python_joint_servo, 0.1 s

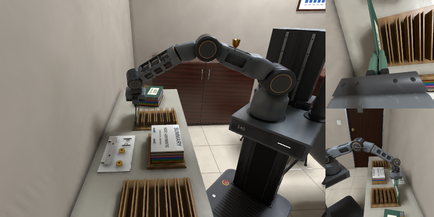R joints 51 61 60 -33 56 -81, 382 -539 127, -27 -38 -88, -75 66 -5, 3. Torso joints 546. Base. Camera 908 212 569, -61 -64 -46, -72 70 -1
arm.servo_j([0.895, 1.056, 1.049, -0.578, 0.978, -1.411])
arm.gripper.move(0.003)
torso.move(0.546)
base.move(0.000, 0.000, 0.000)

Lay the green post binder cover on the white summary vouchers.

arm.servo_j([0.892, 1.033, 1.063, -0.575, 0.988, -1.415])
arm.gripper.move(0.000)
